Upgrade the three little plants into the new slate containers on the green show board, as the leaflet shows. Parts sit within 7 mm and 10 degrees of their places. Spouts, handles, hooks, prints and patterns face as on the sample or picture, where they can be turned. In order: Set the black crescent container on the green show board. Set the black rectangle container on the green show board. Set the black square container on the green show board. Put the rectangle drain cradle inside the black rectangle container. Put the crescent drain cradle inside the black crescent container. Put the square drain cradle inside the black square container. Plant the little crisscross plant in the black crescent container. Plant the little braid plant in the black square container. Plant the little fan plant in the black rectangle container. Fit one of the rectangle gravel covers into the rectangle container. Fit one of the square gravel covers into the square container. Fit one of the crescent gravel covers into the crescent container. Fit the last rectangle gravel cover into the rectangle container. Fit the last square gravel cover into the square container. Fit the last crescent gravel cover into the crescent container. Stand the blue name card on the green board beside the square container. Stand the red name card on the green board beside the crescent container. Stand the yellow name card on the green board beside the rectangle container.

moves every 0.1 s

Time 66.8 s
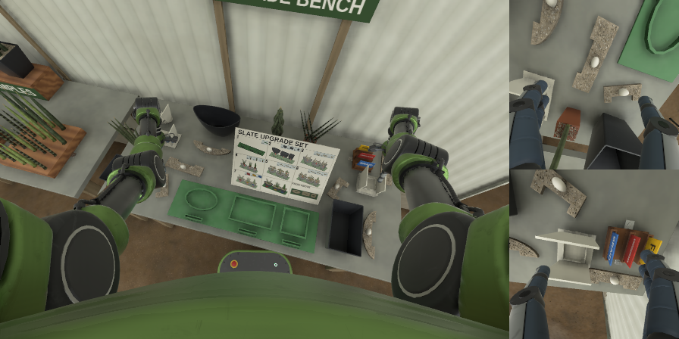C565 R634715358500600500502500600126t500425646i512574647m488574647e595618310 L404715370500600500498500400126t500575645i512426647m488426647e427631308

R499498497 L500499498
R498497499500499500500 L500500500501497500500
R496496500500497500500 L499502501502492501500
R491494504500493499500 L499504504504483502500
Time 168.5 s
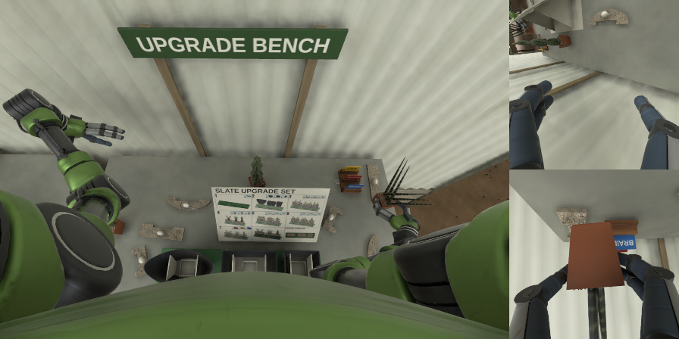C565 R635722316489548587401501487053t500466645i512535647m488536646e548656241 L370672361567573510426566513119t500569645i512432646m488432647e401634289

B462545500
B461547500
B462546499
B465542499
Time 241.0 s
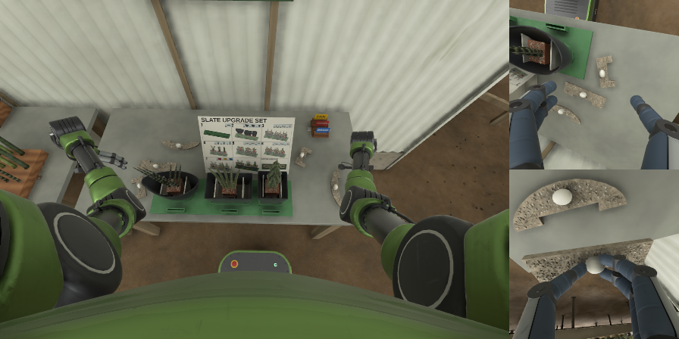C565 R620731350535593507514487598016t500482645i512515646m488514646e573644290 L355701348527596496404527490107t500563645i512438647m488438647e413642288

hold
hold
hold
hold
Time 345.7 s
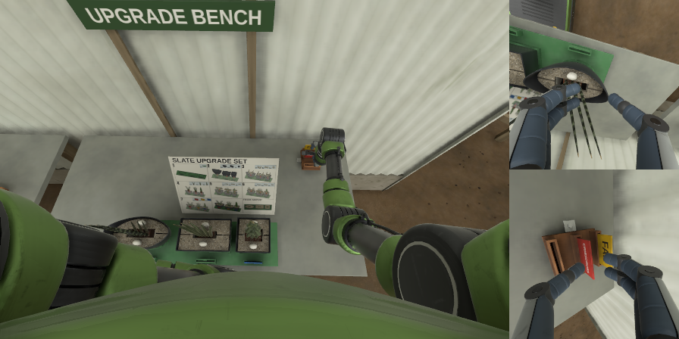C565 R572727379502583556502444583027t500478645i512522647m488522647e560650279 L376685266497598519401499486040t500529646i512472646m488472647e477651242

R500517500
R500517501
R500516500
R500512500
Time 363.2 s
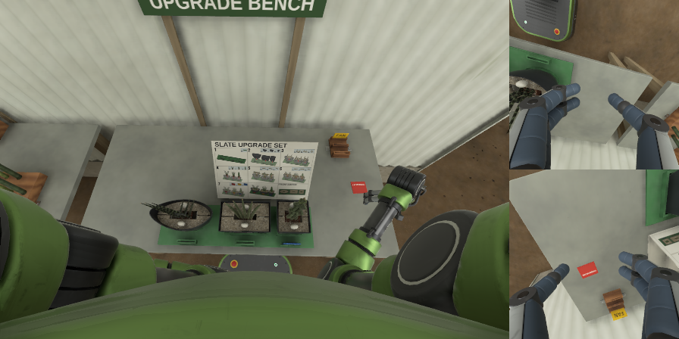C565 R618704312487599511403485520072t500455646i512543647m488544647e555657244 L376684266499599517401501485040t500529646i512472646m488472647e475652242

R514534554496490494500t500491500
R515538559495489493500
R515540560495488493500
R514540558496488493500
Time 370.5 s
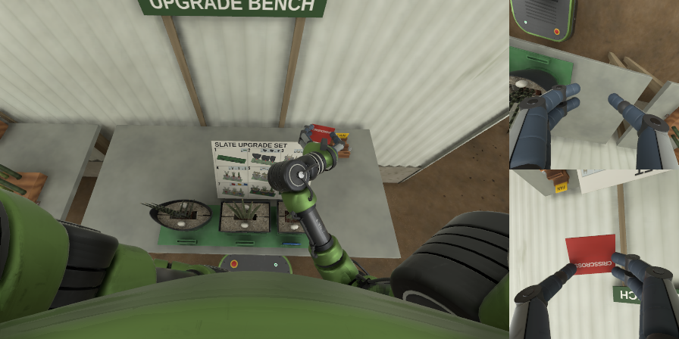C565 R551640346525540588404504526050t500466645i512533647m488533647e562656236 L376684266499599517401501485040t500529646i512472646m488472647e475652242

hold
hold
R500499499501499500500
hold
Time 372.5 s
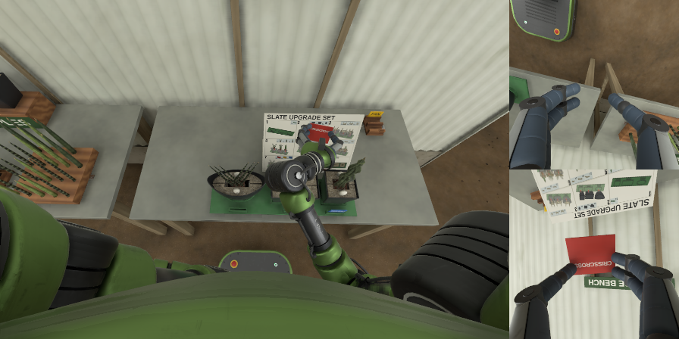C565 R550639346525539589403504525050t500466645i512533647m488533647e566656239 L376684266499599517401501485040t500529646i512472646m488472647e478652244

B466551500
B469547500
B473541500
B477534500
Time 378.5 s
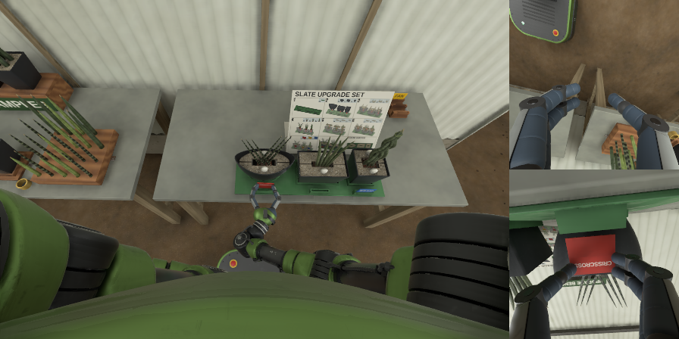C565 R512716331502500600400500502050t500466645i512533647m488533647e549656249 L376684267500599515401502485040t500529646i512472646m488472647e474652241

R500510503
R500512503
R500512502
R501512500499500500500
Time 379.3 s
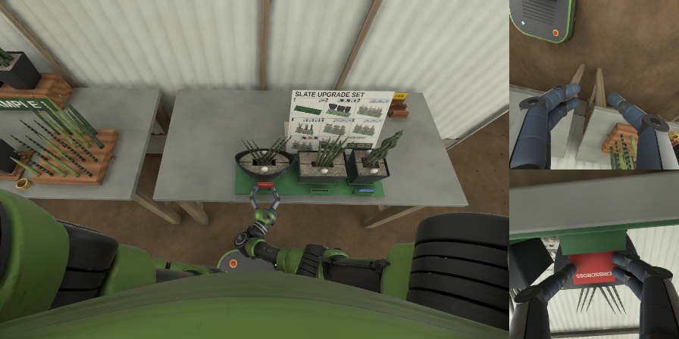C565 R511723332501501600400501501050t500466645i512533647m488533647e542655253 L376684267500599515401502485040t500529646i512472646m488472647e474652241

hold
hold
hold
R501498499
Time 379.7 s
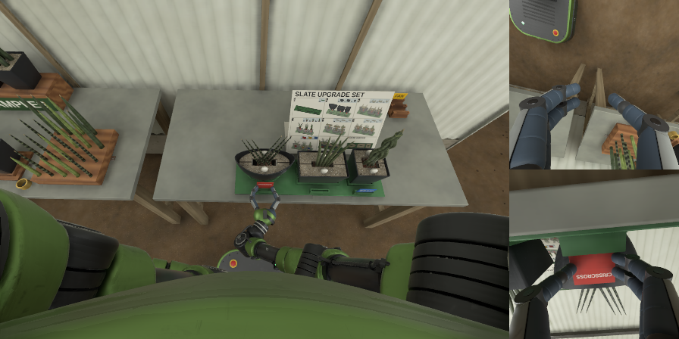C565 R511723332501501600400501501050t500466645i512533647m488533647e541655253 L376684267500599515401502485040t500529646i512472646m488472647e474652241

R500497498
R499496495
R498498492
R498500493
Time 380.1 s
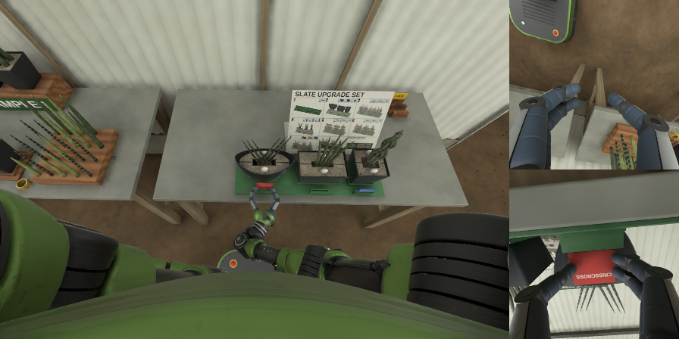C565 R511722330502501600400501501050t500466645i512533647m488533647e543655252 L376684267500599515401502485040t500529646i512472646m488472647e474652241

R499502495
R500503498
R500504499
hold
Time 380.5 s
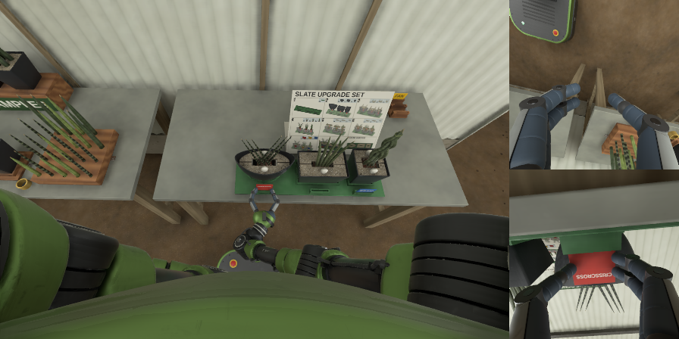C565 R511723330501501600400501501050t500466645i512533647m488533647e541655252 L376684267500599515401502485040t500529646i512472646m488472647e474652241

R500502500
hold
hold
hold
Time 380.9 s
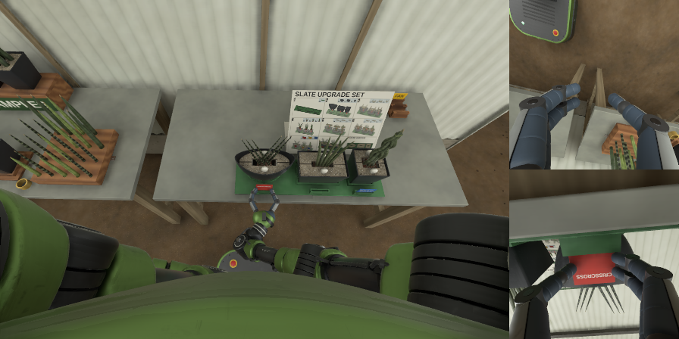C565 R511724330501501600400501501050t500466645i512533647m488533647e540655253 L376684267500599515401502485040t500529646i512472646m488472647e474652241

hold
Ri500505500
hold
hold
Rt500503500i500505500m500494499
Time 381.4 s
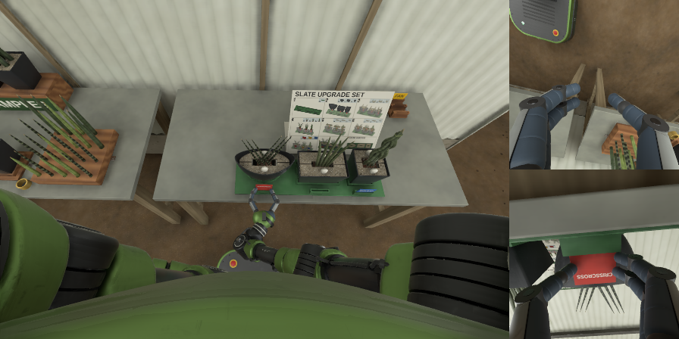C565 R511724330501501600400501501052t500466645i512537647m488534647e540655253 L376684267500599515401502485040t500529646i512472646m488472647e474652241

Ri500505500
Ri500505500
Ri500505500
hold
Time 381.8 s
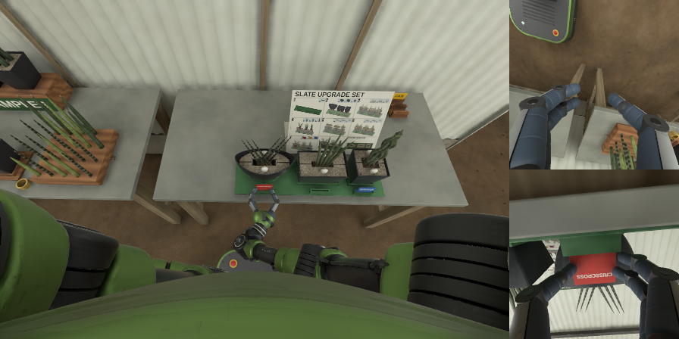C565 R511724330501501600400501501055t500466645i512543647m488533647e540655253 L376684267500599515401502485040t500529646i512472646m488472647e474652241

hold
hold
hold
R501502499
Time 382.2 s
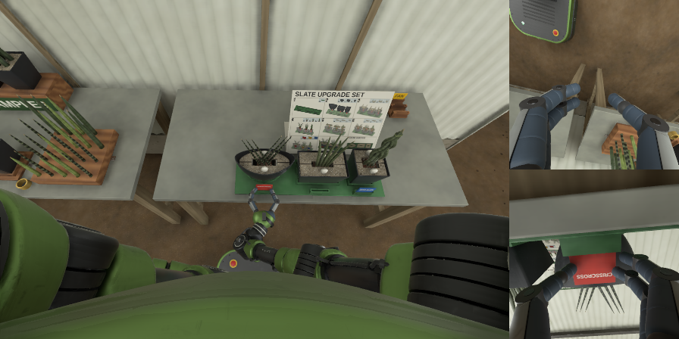C565 R511724330501501600400501501056t500466645i512544647m488533647e540655253 L376684267500599515401502485040t500529646i512472646m488472647e474652241

R501504499
R500506499
R500506499
R500506500i500505500
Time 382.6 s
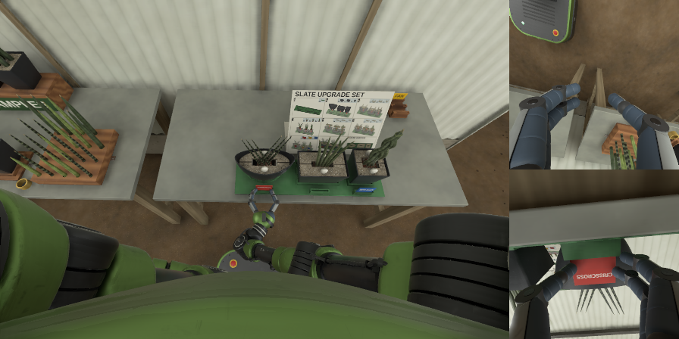C565 R511726329501501600400501501056t500466645i512545647m488533647e537654254 L376684267500599515401502485040t500529646i512472646m488472647e474652242

R501505500
Ri500505500
Ri500504500
hold
Ri500502500
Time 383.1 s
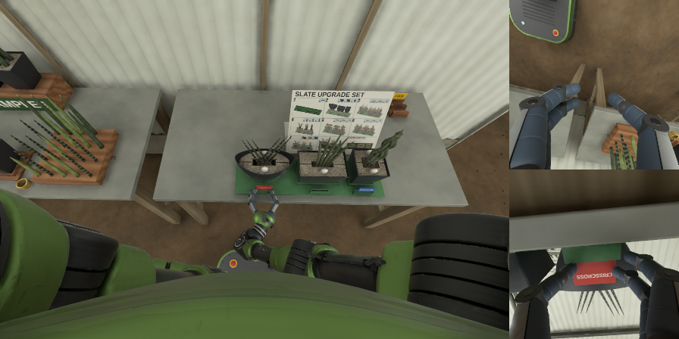C565 R511727330501501600400501501059t500466645i512551647m488533647e534653256 L376684267500599515401502485040t500529646i512472646m488472647e474652242

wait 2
Rt500502500m500497500
R500499499t500501500m500500501
R500498496t500498500i500501500m500502500
R500496491t500496500i500503500m500503500
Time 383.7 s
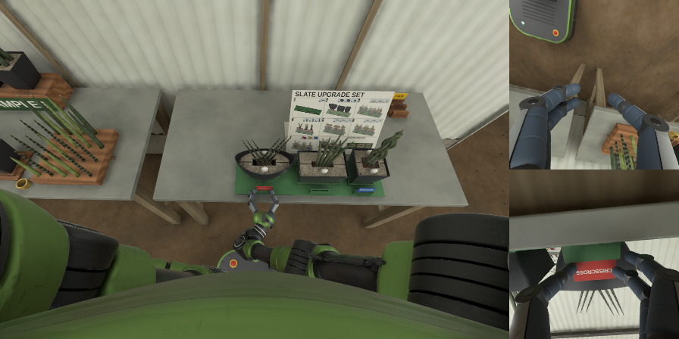C565 R511727329502501600400501502060t500466645i512552647m488534647e534654255 L376684267500599515401502485040t500529646i512472646m488472647e474652241

R501491482t500491500i500506500m500508499
R503487474500501501500t500481500i500514500m500518500
R516483472500504506500t500479500i500516500m500520500
R531481475500508512500t500485500i500510500
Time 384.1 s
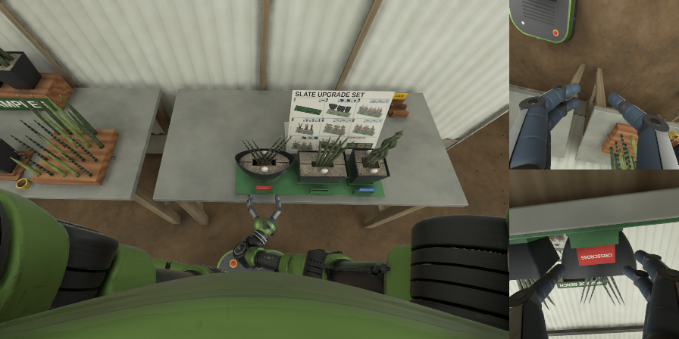C565 R513722321504502600400497504097t500446646i512568647m488552647e545656250 L376684267500599515401502485040t500529646i512472646m488472647e474652242

R551479485499514519500i500501499
R564477494497520523500i500495500
R572475502496526524500i500494500
R575474506495529523500i500494500
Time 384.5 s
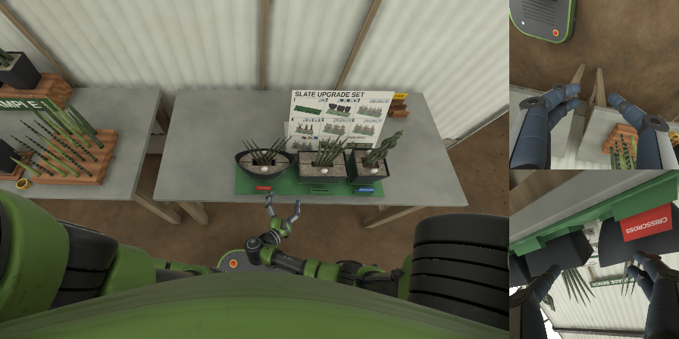C565 R531716319523508597406476524101t500442646i512564647m488556647e566656242 L376684267500599515401502485040t500529646i512472646m488472647e474652242

R575474509495532521500i500494500
R575474510495533519500i500495500
R573474511494533518500
R572474512494531517500
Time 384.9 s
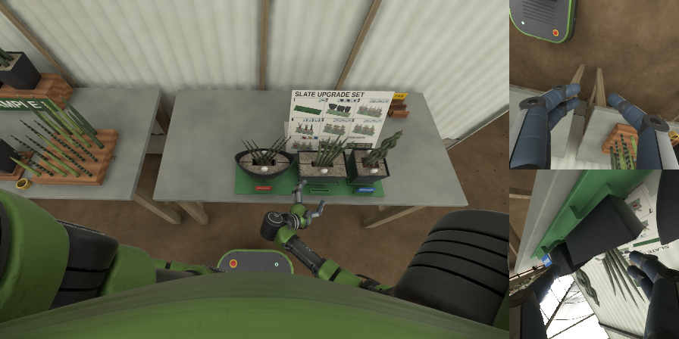C565 R561707322556526579433458561098t500442646i512558647m488556647e572654230 L376684267500599515401502485040t500529646i512472646m488472647e474652242

R571475513494529517500
R572476513495528517500
R573478512495525517500
R574479511496522518500
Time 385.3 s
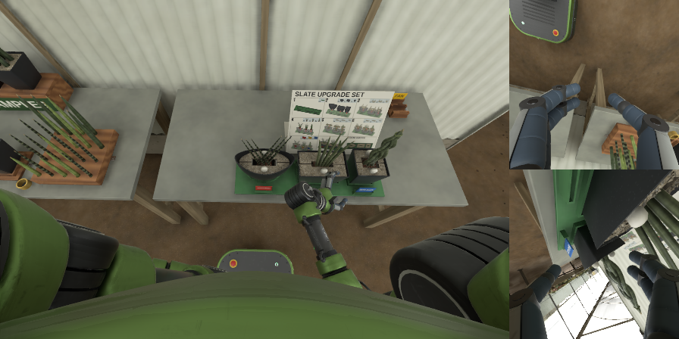C565 R586700326570544556465452581098t500442646i512558647m488556647e563654226 L376684267500599515401502485040t500529646i512472646m488472647e474652242

R575480509499518518500
R577481507501514519500
R578484505504510519500
R579487504507505518500
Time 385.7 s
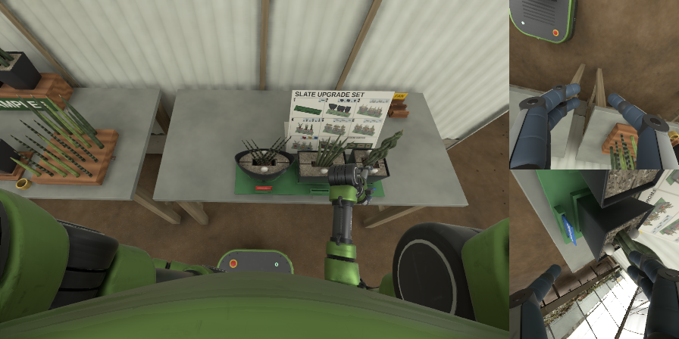C565 R611694328566559546490446584098t500442646i512558647m488556647e554656231 L376684267500599515401502485040t500529646i512472646m488472647e474652241

R580492505511501518500
R581496507513497516500
R575498509514495514500
R565500510513494511500
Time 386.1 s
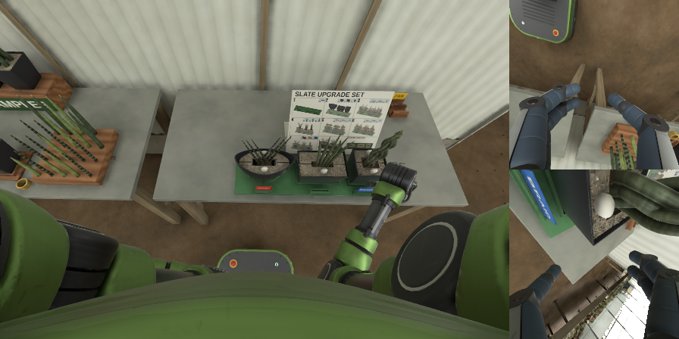C565 R636693330553563557499433575098t500442646i512558647m488556647e554657242 L376683267500599515401502485040t500529646i512472646m488472647e474652241

R548500508510495508500
R531500505507497505500
R516499502 L500500499
R506499501
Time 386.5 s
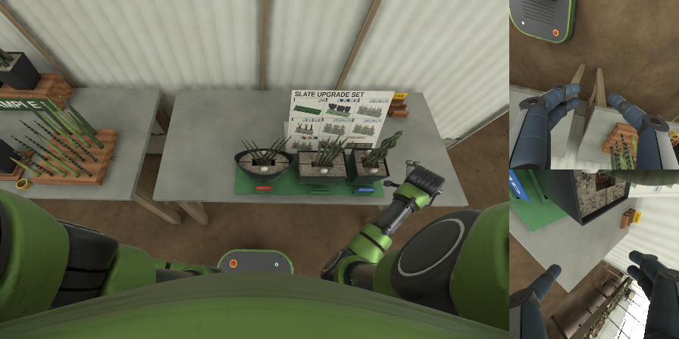C565 R647694332547561564500428569098t500442646i512558647m488556647e559657249 L376683266500599515401502485040t500529646i512472646m488472647e473652241

hold
R500499500500500500500
hold
R500500499
B502498500
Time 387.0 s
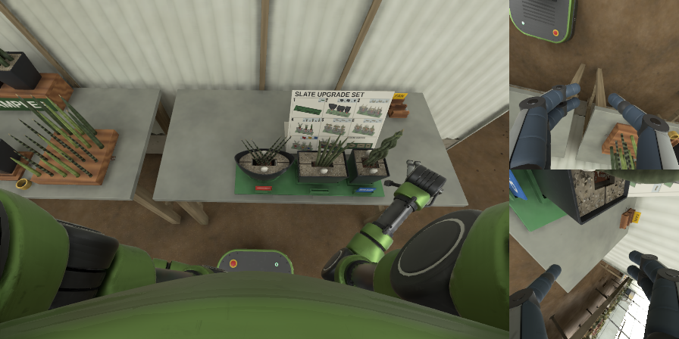C565 R647693332547561564500428569098t500442646i512558647m488556647e560657249 L376683267500599515401502485040t500529646i512472646m488472647e474652241

B506493500
B512487500
B519480500
B525473500
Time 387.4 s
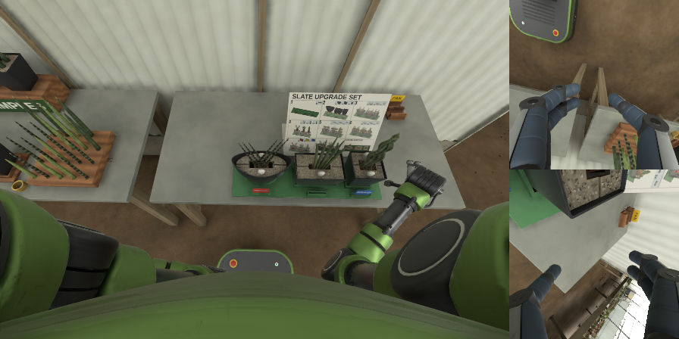C565 R648693333547561564500427569098t500442646i512558647m488556647e561657251 L376684267500599516401502485040t500529646i512472646m488472647e475652243

B530466500
B535461500
B539457500
B542454500
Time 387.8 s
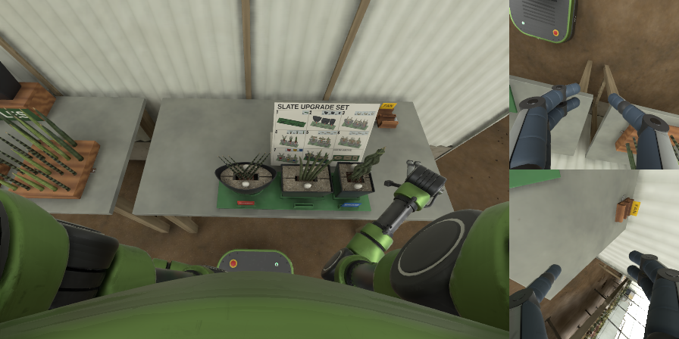C565 R647693333547561564500428569098t500442646i512558647m488556647e560657250 L376684267500599515401502485040t500529646i512472646m488472647e474652242

B545451500
B546449500
B547448500
B547448500
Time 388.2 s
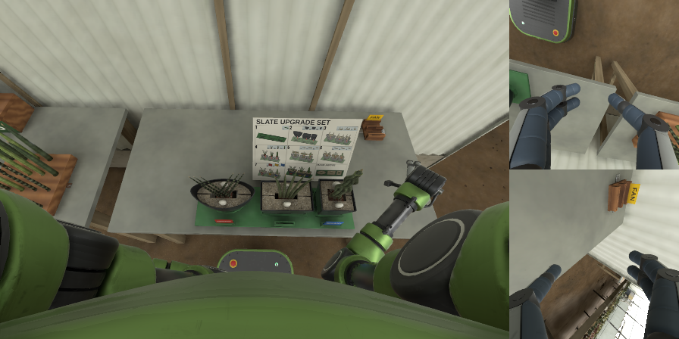C565 R647693332547561564500428569098t500442646i512558647m488556647e560657249 L376684267500599515401502485040t500529646i512472646m488472647e474652241

B546449500
B544452500
B541455500
B537459500
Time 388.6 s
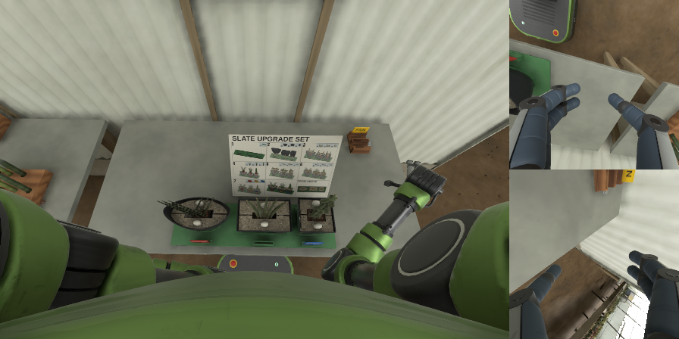C565 R647694332546561564501428569098t500442646i512558647m488556647e559656249 L375683266499599515401502485040t500529646i512472646m488472647e473652241

B533464500
B528469500
B522475500
B516482500
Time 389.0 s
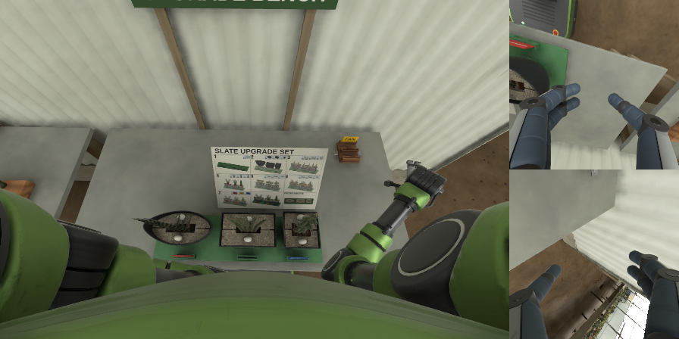C565 R646694332547562564501428569098t500442646i512558647m488556647e558656248 L375683266499599515401502485040t500529646i512472646m488472647e473652240

B510490500
R497497498
hold
hold
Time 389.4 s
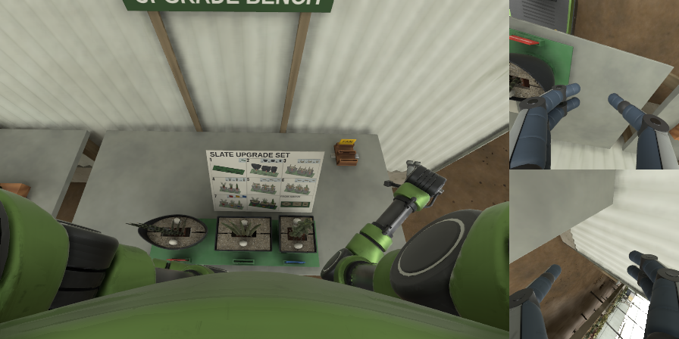C565 R646694332547561564501428569098t500442646i512558647m488556647e558656248 L375683266499599515401502485040t500529646i512472646m488472647e472652241

hold
hold
hold
R499501503t500509500i500492500m500492500
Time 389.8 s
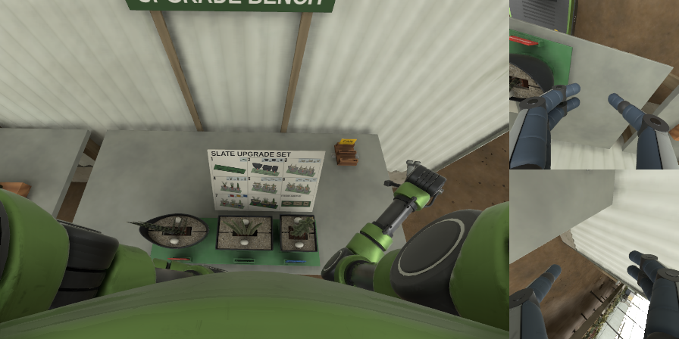C565 R647693332547561564501428569098t500442646i512558647m488556647e560657249 L376683267500599515401502485040t500529646i512472646m488472647e474652241

R495501506499499501500t500511500i500489500m500489500
R490502514499497503500t500511500i500489500m500489500
R486504523498496505500t500511500i500489500m500489500
R479508537496494508500t500512500i500489500m500488500
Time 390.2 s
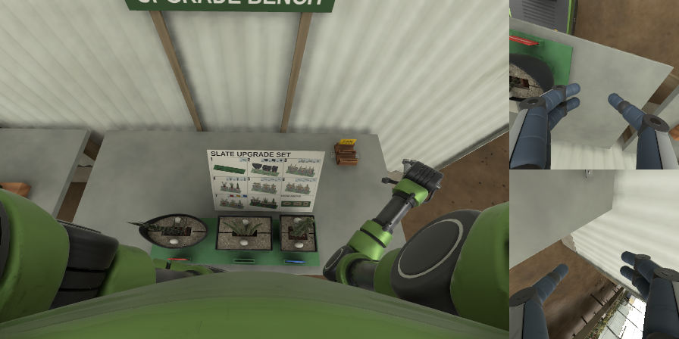C565 R644694337543563564501429570073t500455646i512545647m488544647e561656251 L376683267500599515401502485040t500529646i512472646m488472647e474652242

R473511548495492510500t500512500i500489500m500488500
R468514558494491512500t500512500i500488500m500488500
R464515563494490512500t500512500i500488500m500488500
R462515565493490513500t500511500i500488500m500488500
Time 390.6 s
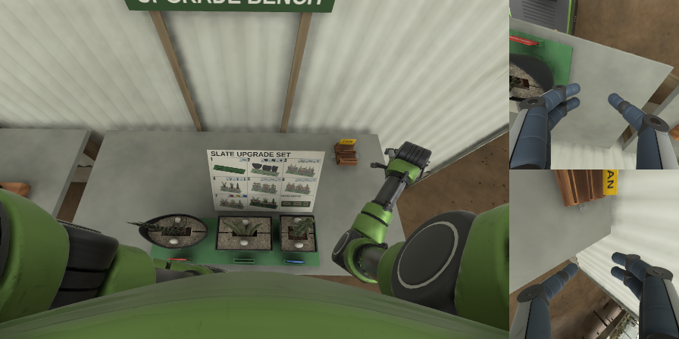C565 R634699355529572563503433575045t500469646i512532647m488530647e568654263 L376683266500599515401502485040t500529646i512472646m488472647e473652241

R460514565493490513500t500506500i500494500m500494500
R459515564493490513500t500504500i500494500m500495500
R459516562494491512500t500504499i500497499m500497499
R463518554495492510500t500507498i500495499m500495499
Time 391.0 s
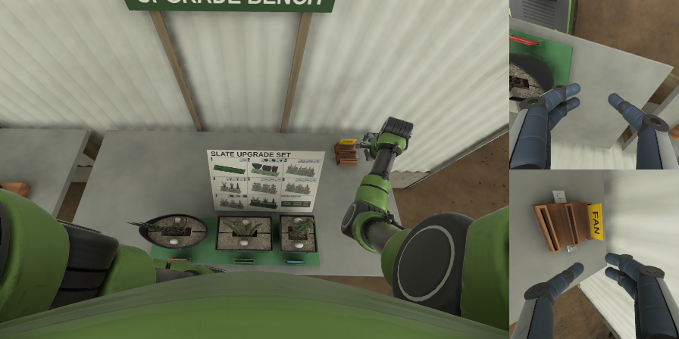C565 R620705377511580559503440580029t500477646i512524647m488522647e575647282 L376683266500599515401502485040t500529646i512472646m488472647e474652241

R469519544496493508500t500501500i500498500m500499500
R479518527
R489515513t500497501
R496509503500499501500
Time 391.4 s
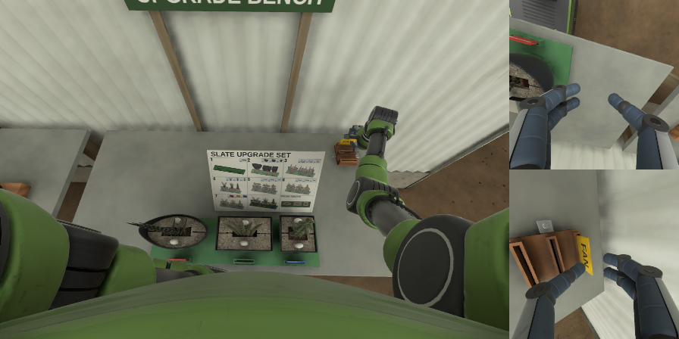C565 R612712389502583556502444583026t500478645i512522647m488521647e577640294 L376683266500599515401502485040t500529646i512472646m488472647e474652241

hold
hold
R500500499500500500500
hold
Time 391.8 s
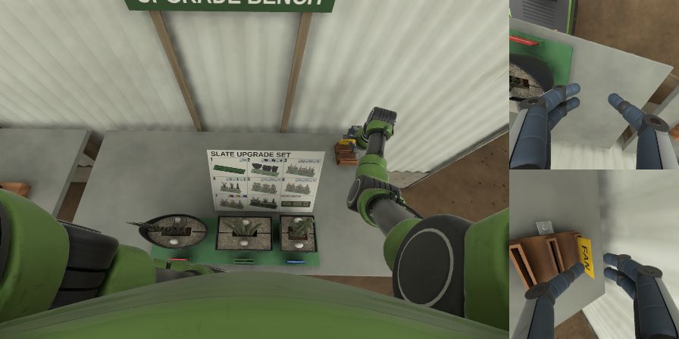C565 R612713389501583556502444582027t500478646i512522647m488521647e577640295 L376683266500599515401502485040t500529646i512472646m488472647e474652241

hold
R499502499
R498506500
R498512500
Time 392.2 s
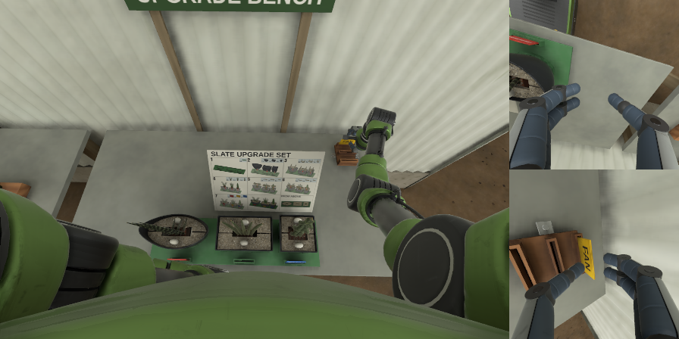C565 R612714389501583556502444583027t500478646i512522647m488521647e578640295 L376683266500599515401502485040t500529646i512472646m488472647e474652241

R498515500
R499516501500500499500
R499514500
R499511500
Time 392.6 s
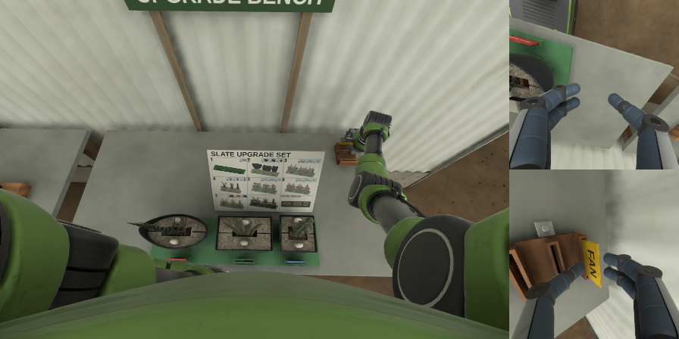C565 R611720390502583556502444583027t500478646i512522647m488521647e578638297 L376683266500599515401502485040t500529646i512472646m488472647e474652241

R499507499
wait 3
R500499499
hold
Rt500503501i500498501m500498501
